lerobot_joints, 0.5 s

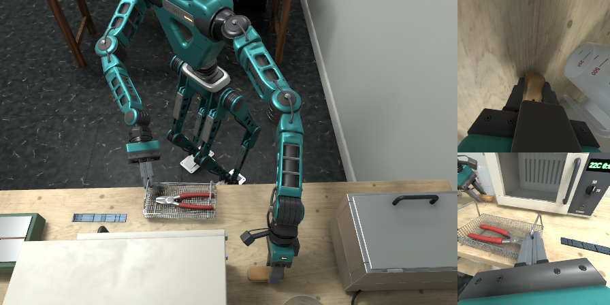R joints 70 -17 -90 53 -160 18 41, 535 321 67, 52 80 -30, 86 -47 22, 4. L joints 74 70 -73 34 -91 61 -84, 470 742 30, 37 22 -90, 65 63 42, 38. Torso joints 199. Camera 714 815 923, -41 -39 -83, -69 73 0
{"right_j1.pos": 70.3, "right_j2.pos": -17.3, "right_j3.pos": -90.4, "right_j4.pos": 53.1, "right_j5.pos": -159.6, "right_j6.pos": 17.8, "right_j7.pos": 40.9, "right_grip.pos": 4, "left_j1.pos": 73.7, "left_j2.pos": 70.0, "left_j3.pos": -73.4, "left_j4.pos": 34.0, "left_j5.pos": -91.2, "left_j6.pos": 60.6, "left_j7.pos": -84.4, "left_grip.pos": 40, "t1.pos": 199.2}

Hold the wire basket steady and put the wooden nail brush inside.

{"right_j1.pos": 70.3, "right_j2.pos": -17.3, "right_j3.pos": -90.4, "right_j4.pos": 53.1, "right_j5.pos": -159.6, "right_j6.pos": 17.8, "right_j7.pos": 40.9, "right_grip.pos": 0, "left_j1.pos": 80.8, "left_j2.pos": 77.5, "left_j3.pos": -73.1, "left_j4.pos": 49.3, "left_j5.pos": -97.5, "left_j6.pos": 69.0, "left_j7.pos": -75.6, "left_grip.pos": 29, "t1.pos": 199.1}
